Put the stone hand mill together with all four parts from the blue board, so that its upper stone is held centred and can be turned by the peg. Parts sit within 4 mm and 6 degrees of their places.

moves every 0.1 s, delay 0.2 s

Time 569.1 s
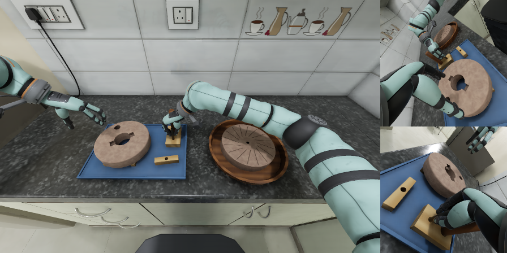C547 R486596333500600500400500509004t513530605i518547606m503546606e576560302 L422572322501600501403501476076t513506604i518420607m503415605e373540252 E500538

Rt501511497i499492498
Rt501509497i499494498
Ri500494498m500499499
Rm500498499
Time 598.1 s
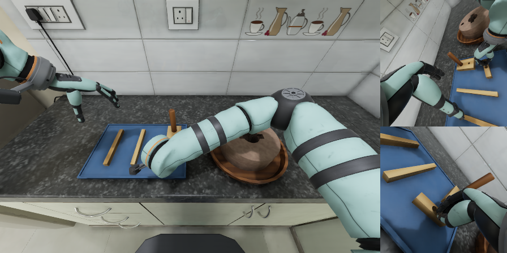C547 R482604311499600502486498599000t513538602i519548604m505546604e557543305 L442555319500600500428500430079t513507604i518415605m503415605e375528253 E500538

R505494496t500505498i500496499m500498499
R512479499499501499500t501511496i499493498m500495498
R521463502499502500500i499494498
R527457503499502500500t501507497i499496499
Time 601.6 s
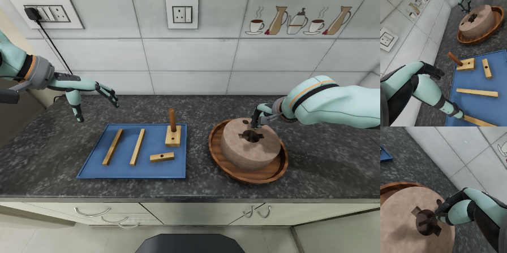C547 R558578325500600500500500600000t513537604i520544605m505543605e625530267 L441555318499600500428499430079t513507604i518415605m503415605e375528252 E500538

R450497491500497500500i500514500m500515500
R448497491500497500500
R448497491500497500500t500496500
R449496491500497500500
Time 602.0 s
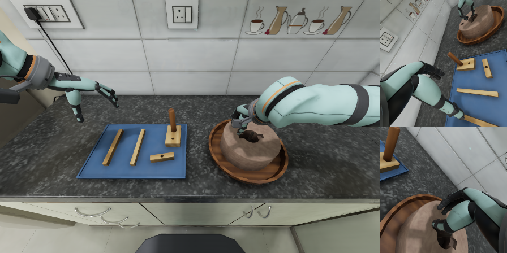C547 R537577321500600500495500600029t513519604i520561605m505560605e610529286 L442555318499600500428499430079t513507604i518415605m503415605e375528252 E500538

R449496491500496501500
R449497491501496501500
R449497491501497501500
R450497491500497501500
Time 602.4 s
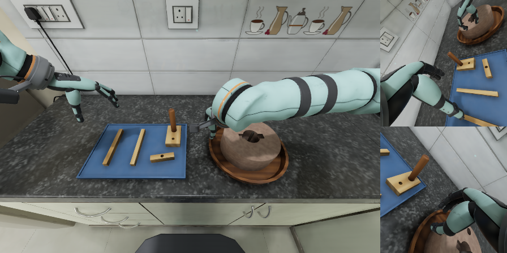C547 R514577318500600499490501600034t513516605i520563605m505563605e588526297 L442555318499600500428499430079t513507604i518415605m503415605e375528252 E500538

R449498490500497501500
R451500491500497501500e453505507
R459511493500497501500
R469522494
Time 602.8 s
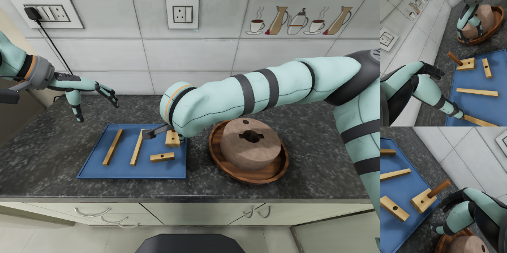C547 R491576314501600500486500599034t513516605i520563605m505563605e565524302 L442555318499600500428499430079t513507604i518415605m503415605e375528252 E500538

R482530496501499501500
R492534498
R497530499500499501500
R499521500
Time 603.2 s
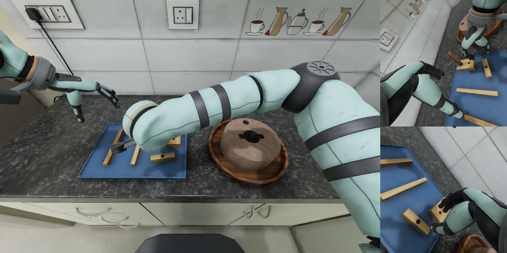C547 R479588313501600500484500599034t513516605i520563605m505563605e555533303 L442556319500600500428499430079t513507604i518415605m503415605e375528252 E500538

R500510499
hold
hold
hold
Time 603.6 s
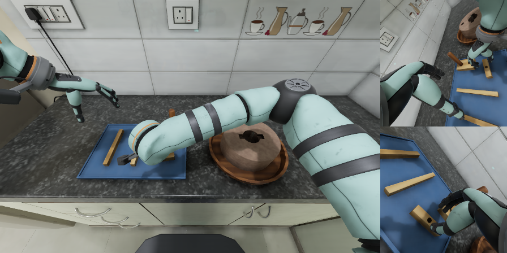C547 R478596313500600500483500599034t513516605i520563605m505563605e554537304 L442555318500600500428500430079t513507604i518415605m503415605e375528252 E500538

hold
R502499499
R503498499
hold
hold
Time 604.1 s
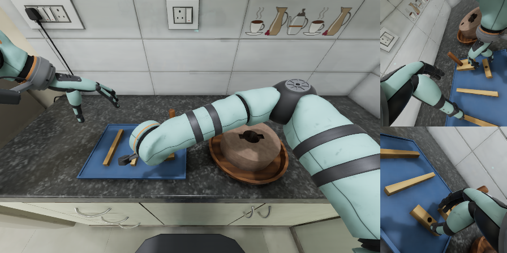C547 R478596313500600500483500599034t513516605i520563605m505563605e555537304 L442556318500600500428500430079t513507604i518415605m503415605e375528252 E500538

hold
R501507499
R500516499
R500518499
R501517499t500504500i500497500m500497500
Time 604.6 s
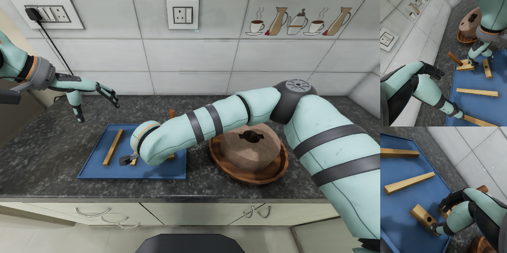C547 R478598313500600500483500599034t513516605i520563605m505563605e554540304 L442555319500600500428500430079t513507604i518415605m503415605e375528252 E500538

R501514499i500499500m500499500
R501511499t500509498i499497499m500497499
R501506499t500502500i500497500m500497500
Rt500505499i499497500
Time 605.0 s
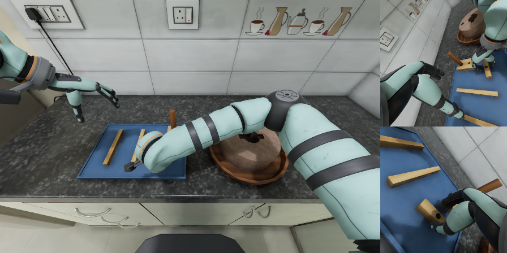C547 R478606313500600500483500599029t513519605i520561605m505561605e554545304 L442555318500600500428500430079t513507604i518415605m503415605e375528252 E500538

Rt500498501i500500501m500499501
Rt500501500i500499500m500499500
Rt500506499i500497499m500496499
Rt500503500i500495500m500495500
Rt500503500
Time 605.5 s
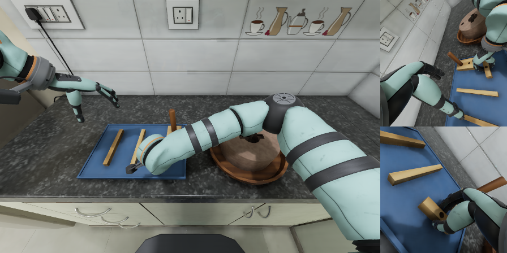C547 R478607313500600500483500599024t513522604i520559605m505559605e554545304 L442555318500600500428500430079t513507604i518415605m503415605e375528252 E500538

Rt500497501i500497501m500501501
Rt500503499i500500499m500499499
Rt501510497i500498498m500496498
Rt501515495i499494498m500493497
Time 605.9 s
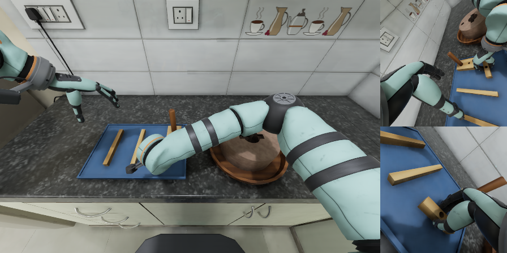C547 R478607313500600500483500599019t513524604i520555606m505556606e554545304 L442556318500600500428500430079t513507604i518415605m503415605e375528252 E500538

hold
Ri499492498m500493497
Rt500507499i499495499m500495499
hold
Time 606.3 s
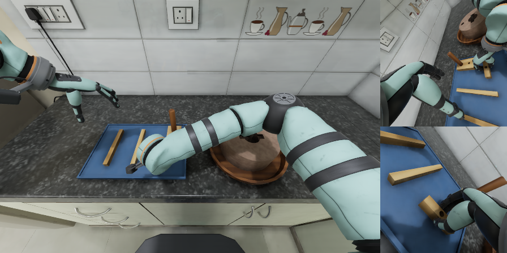C547 R478607313500600500483500599015t513527603i520555605m506554605e554545304 L442555318500600500428500430079t513507604i518415605m503415605e375528252 E500538

Rt501507498
R502497499t501510497i500494499m499494498
R503489499
R505478499
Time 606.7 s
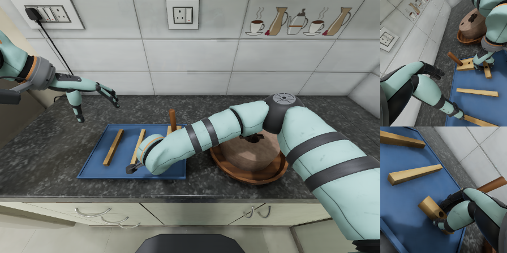C547 R478607313500600500483500599015t513526604i519554605m506554605e554545304 L442555318500600500428500430079t513507604i518415605m503415605e375528252 E500538

R513468501500501500500
R523461502500502500500
R530457503500503500500t501512497i499494498m500494498e530473498
R533456504500503500500t501513496i499493498m500493497
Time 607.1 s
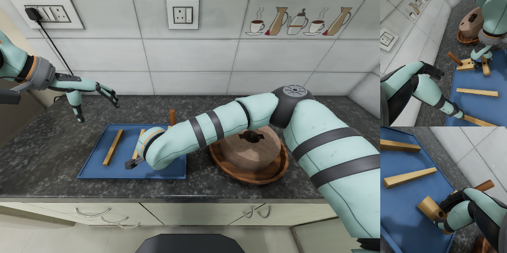C547 R482597313500600500484500599015t513526604i520554605m505554605e560536304 L442556318500600500428500430079t513507604i518415605m503415605e375528252 E500538

R536460505500503500500t501515495m500492497
R540466505499503499500
R546475505499503499500
R550483506500503499500
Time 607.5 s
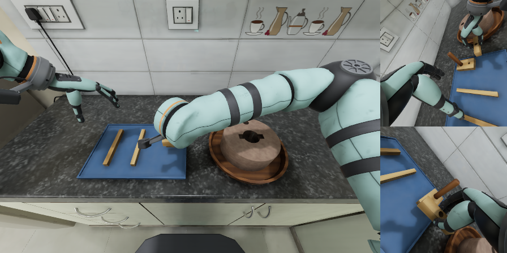C547 R495581315499600500488500599014t513527604i520553605m506553605e572527302 L442555318500600500428500430079t513507604i518415605m503415605e375528252 E500538

R553491507500503499500e551503482
R554496508500503500500e550511479
R554499507500503500500
R553500507499503499500
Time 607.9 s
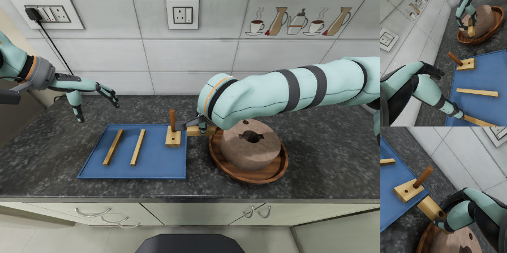C547 R519573319499600500493500600014t513527604i520553605m506553605e599525292 L442555318500600500428500430079t513507604i518415605m503415605e375528252 E500538

R553499507499503499500
R552499507500503499500
R550502506500503499500
R546505506500503500500
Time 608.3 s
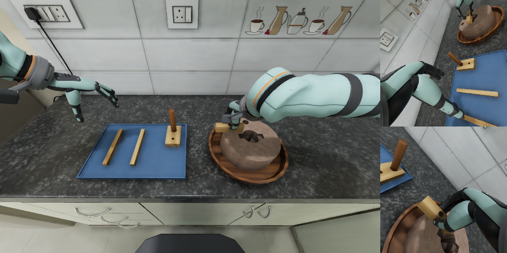C547 R542573322500600499497501600014t513527604i520553605m506553605e618527277 L442555318500600500428500430079t513507604i518415605m503415605e375528252 E500538

R533509504
R519511502500501499500
R508507501t501512496i500494498m499493497
Rt500510497i500495499m499494498
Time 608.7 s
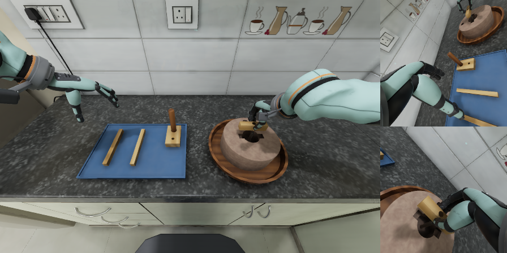C547 R558576324499600499500501600014t513527604i520553605m506553605e625529267 L441555318500600500428500430079t513507604i518415605m503415605e375528252 E500538

Ri500496499
hold
Rt501510497
hold
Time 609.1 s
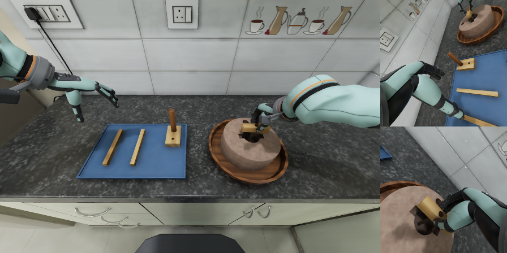C547 R560578325500600499500501600014t513527604i520554605m505554605e626530266 L442555318500600500428499430079t513507604i518415605m503415605e375528252 E500538

hold
R499499499
hold
hold
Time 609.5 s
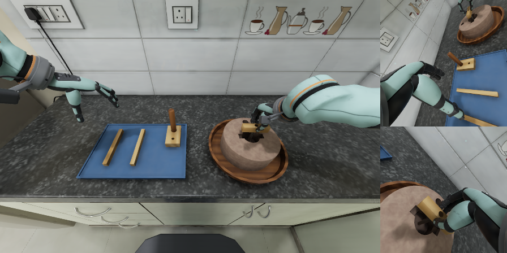C547 R560578325500600499500501600014t513527604i520554605m505554605e626530266 L442555318500600500428499430079t513507604i518415605m503415605e375528252 E500538

hold
R501500498501499501500
R501502498502497501500
R501503499503497501500
R501504499502497501500
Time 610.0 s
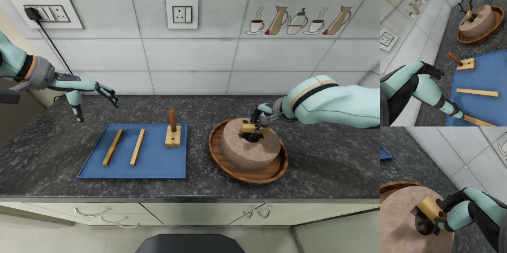C547 R560579325499600500499500600014t513527604i520554605m505554605e627530265 L442555318500600500428499430079t513507604i518415605m503415605e375528252 E500538

R501505498
R500506499
R500507499
R500507498
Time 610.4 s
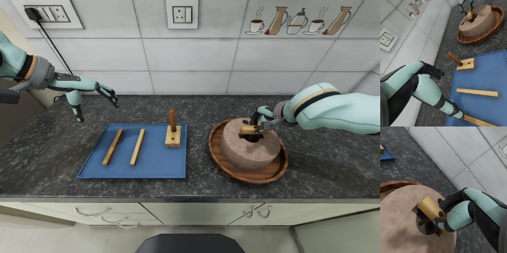C547 R560581325499600502495498600014t513527604i520554605m505554605e628532264 L441555318500600500428499430079t513507604i518415605m503415605e375528252 E500538

R500507498
R501507499
R501506499
R500505499
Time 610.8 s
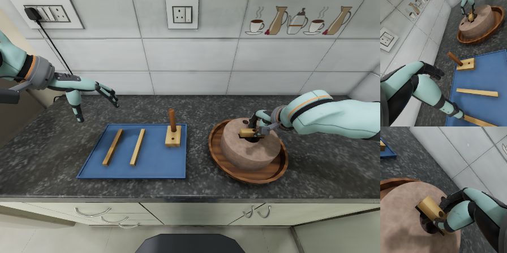C547 R560585325499600502495498600014t513527604i520554605m505554605e628534265 L442555318500600500428499430079t513507604i518415605m503415605e375528252 E500538

R500503499
hold
hold
hold
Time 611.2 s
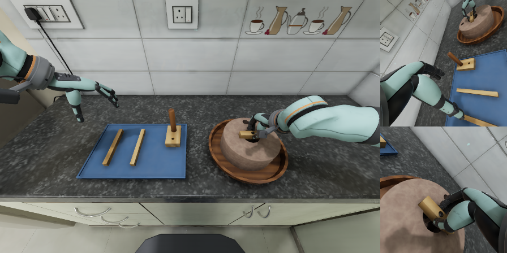C547 R560588325499600502495498600014t513527604i520554605m505554605e628535265 L442555318500600500428499430079t513507604i518415605m503415605e375528252 E500538

R500501499
R500504499t500507498i499496499m500495498
R500503499t500502499i500499499m500498499
Rt500499500i500501500m500501500
Rt500499500i500502500m500502500
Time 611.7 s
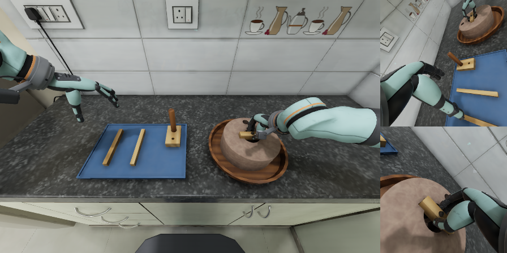C547 R560589325499600502495498600015t513526604i520554605m505554605e628535265 L442555318500600500428499430079t513507604i518415605m503415605e375528252 E500538

Rt500499500i500502500m500502500
Rt500498500i500503500m500503500
R500499499t500496500i500504500m500504500
hold
Rt500497500
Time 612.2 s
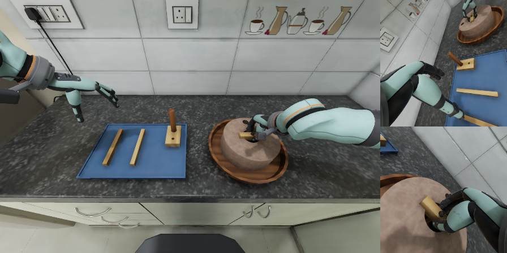C547 R560589325499600502495498600022t513523604i520557605m505557605e628535265 L442555318500600500428499430079t513507604i518415605m503415605e375528252 E500538

Rt500498500
hold
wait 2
R500490499
R499480499t500497500i500503500m500503500
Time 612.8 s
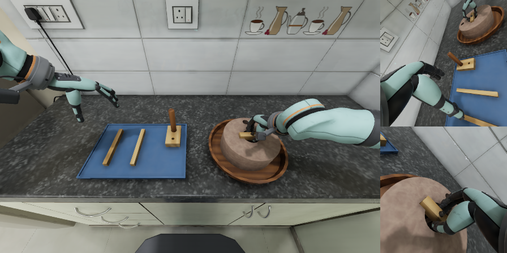C547 R560589325499600502495498600027t512520604i520559605m505559605e628536265 L442555318500600500428499430079t513507604i518415605m503415605e375528252 E500538

R492471501500497500500t500494500i500505500m500505500
R484465503500494500500m500505500
R476462505500491500500
R470462507500489500500
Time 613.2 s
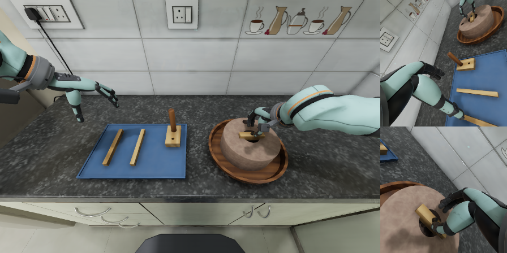C547 R557580325498600502492498600033t512517604i520563605m505562605e627532266 L441555318499600500428499430079t513507604i518415605m503415605e375528252 E500538

R465467509500489500500
R460473509500488500500
R457482510500488500500
R455489511500489500500
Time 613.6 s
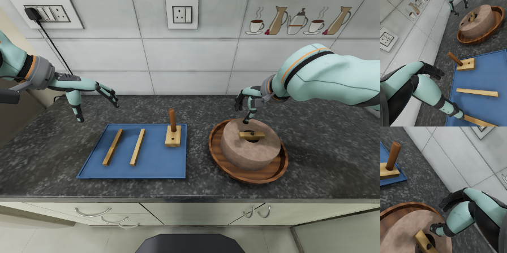C547 R541564330499600501474498596038t512514604i520564605m506565605e617527278 L442555318499600500428499430079t513507604i518415605m503415605e375528252 E500538

R453494511500489500500
R453498511501489500500
R453499511501489500500
R453499511500489501500
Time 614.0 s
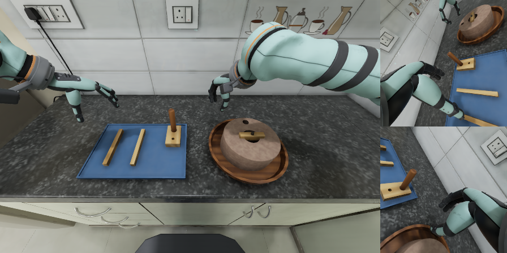C547 R520561335500600500458500591038t512514604i520564605m506565605e601528291 L442555318499600500428499430079t513507604i518415605m503415605e375528252 E500538

R454499512500489501500
R454500512501489500500
R456502511501490501500
R461506509501492501500
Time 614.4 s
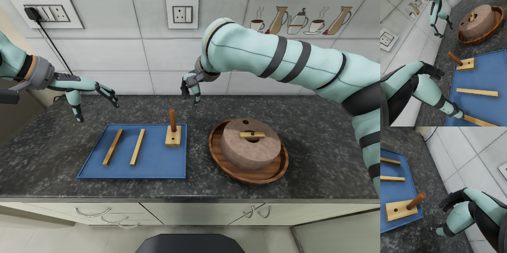C547 R499561341501600499443501582038t512514604i520564605m506565605e583530300 L442555318499600500428499430079t513507604i518415605m503415605e375528252 E500538

R474510506501495501500
R486511503501498501500
R496507501
hold
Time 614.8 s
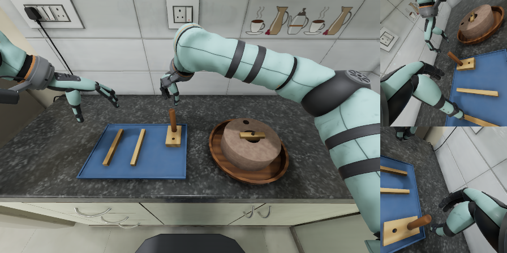C547 R486565344501600499436501577038t512514604i520564605m506565605e572534303 L442555318500600500428499430079t513507604i518415605m503415605e375528252 E500538

hold
hold
hold
hold
hold
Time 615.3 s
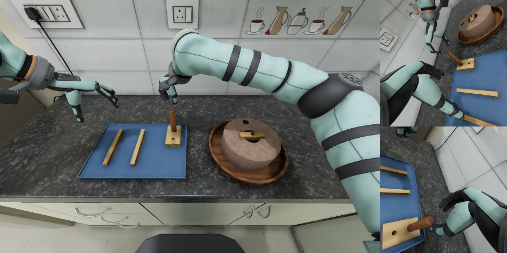C547 R486566344500600500436500577038t512514604i520564605m506565605e571534303 L442555318500600500428500430079t513507604i518415605m503415605e375528252 E500538

R502498499
hold
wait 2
R502510499
R502521499
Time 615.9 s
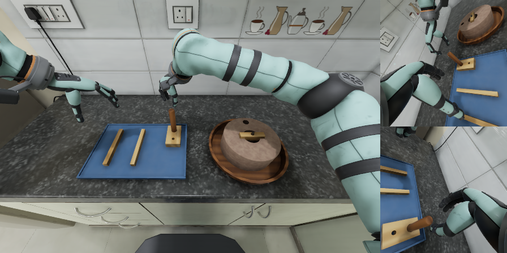C547 R486566344500600500436500577038t512514604i520564605m506565605e571534303 L442555318500600500428500430079t513507604i518415605m503415605e375528252 E500538

R502524499
R501522499t500503500i500497500m500497500
R501521499i500499500m500498500
R501520498t501508499i500496499m500496499
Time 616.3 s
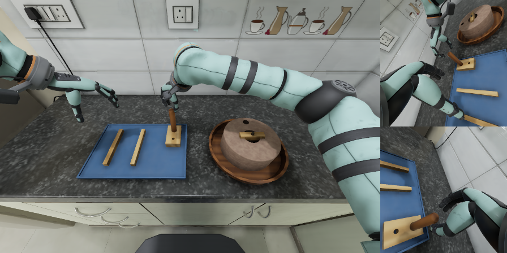C547 R487574344500600500436500577038t512514604i520564605m506565605e572539303 L442555318500600500428500430079t513507604i518415605m503415605e375528252 E500538

R501518498t500500501i500499500m500499500
R501516499t500505499i500497499m500497499
R501509499t500499500i500499500m500499500
Rt500504499m500498500
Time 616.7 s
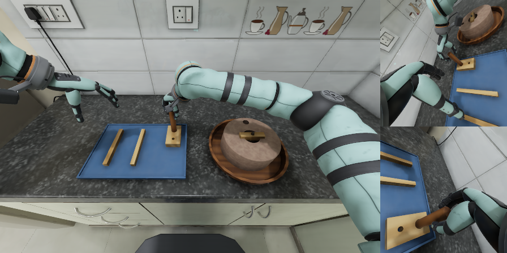C547 R487583344500600500436500577029t513519604i520561605m505561605e573545304 L442555318500600500428500430079t513507604i518415605m503415605e375528252 E500538

Rt501509498i500496500m500496499
Rt500501501i500497501m500497501
Rt500501501i500497500m500496500
Rt499500502i500496501m500497501
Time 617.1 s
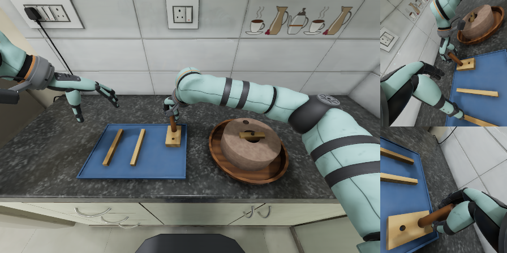C547 R487586344500600500436500577022t513524603i520559605m505558604e573546303 L442555318500600500428500430079t513507604i518415605m503415605e375528252 E500538

Rt500503500i500495500m500495500
Rt500504500i500495500m500495500
Rt500501500i500498500m500495500
Rt500507498i499497499m500498499
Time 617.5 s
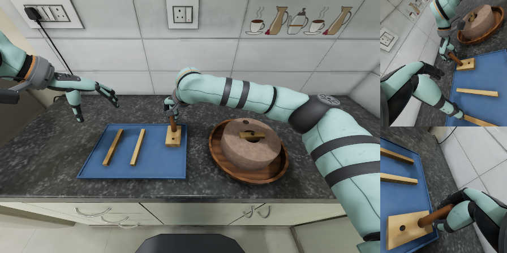C547 R487586344500600500436500577019t513523605i520555606m505555605e573546303 L442555318500600500428500430079t513507604i518415605m503415605e375528252 E500538

Rt501514496i499494498m500496498
Rt501516495i499493498m500495497
Ri499493498
Rt501515496i499492498m499493497
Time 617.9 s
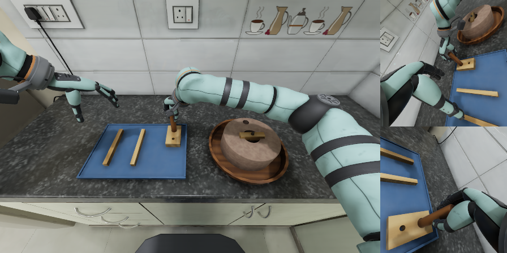C547 R487586344500600500436500577016t513525604i520554605m506554605e573546303 L442555318500600500428500430079t513507604i518415605m503415605e375528252 E500538

hold
hold
R501489499t502515495i498491497
R502480499t502516495m500492497
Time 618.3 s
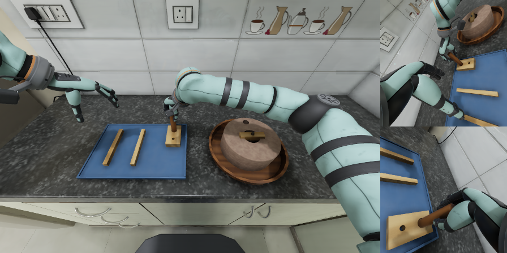C547 R487586344500600500436500577015t513526604i520554606m505554605e573546303 L442555318500600500428500430079t513507604i518415605m503415605e375528252 E500538

R506472498
R512465498
R522462498
R529461498
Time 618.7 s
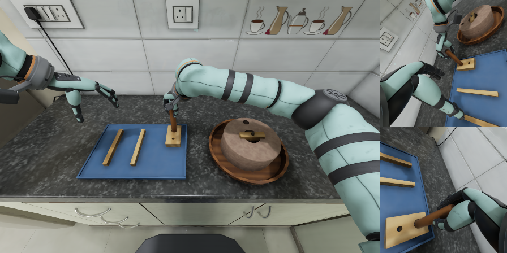C547 R487579344500600500436500577015t513526605i520553605m505553605e574542303 L442555318500600500428500430079t513507604i518415605m503415605e375528252 E500538

R536465498
R540470499
R544478499
R548486498
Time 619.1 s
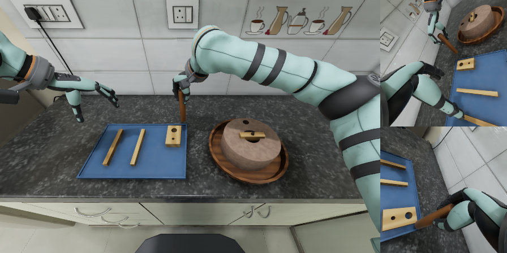C547 R501562344500600500436499577015t513526605i520553605m505553605e587532299 L442555318500600500428500430079t513507604i518415605m503415605e375528252 E500538

R550492498
R550496498
R550499498
R551500498
